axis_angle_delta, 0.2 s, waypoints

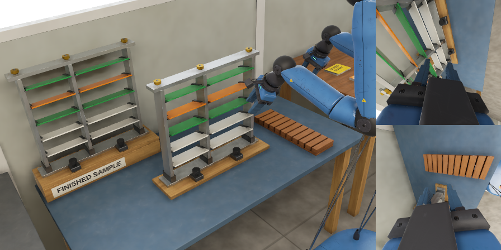R 530 -173 329, 42 5 -91, -90 -15 -42, 42. L 437 252 373, 56 9 -82, -74 51 -44, 42. Base. Camera -467 1139 1074, 71 -47 -52, -59 -81 -7

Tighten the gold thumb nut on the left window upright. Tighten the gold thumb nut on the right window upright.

right position: 0.0 0.0 0.0
left position: -1.9 -2.2 -1.2; rotation: -0.23 -0.41 -0.88 3.8
base: 0.0 0.0 -0.1
